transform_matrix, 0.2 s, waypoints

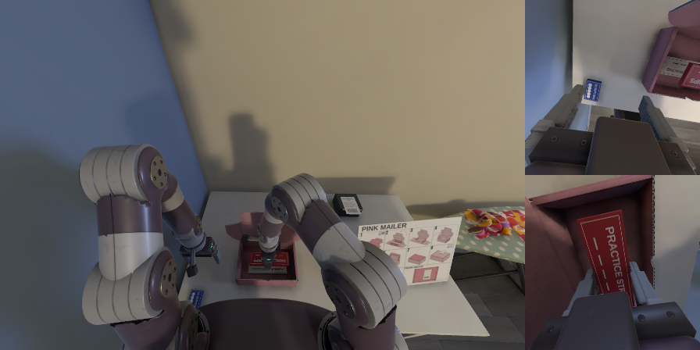R 335 -15 885, 0 -1 -100, -100 1 0, 54. L 293 220 971, 0 0 -100, 0 -100 0, 94. Base. Camera 24 3 1650, 73 1 -69, 2 -100 0
right matrix: -0.007 -1.000 -0.004 0.335 -1.000 0.007 -0.010 -0.015 0.010 0.003 -1.000 0.885; gripper: 0.054
left matrix: 1.000 0.002 0.004 0.293 0.002 -1.000 0.001 0.220 0.004 -0.001 -1.000 0.971; gripper: 0.094
base: 0.000 0.000 0.000

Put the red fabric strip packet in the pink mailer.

right matrix: -0.002 -1.000 0.000 0.336 -1.000 0.002 -0.003 -0.010 0.003 0.000 -1.000 0.837; gripper: 0.048
left matrix: 1.000 0.002 0.003 0.294 0.001 -1.000 0.002 0.220 0.003 -0.002 -1.000 0.971
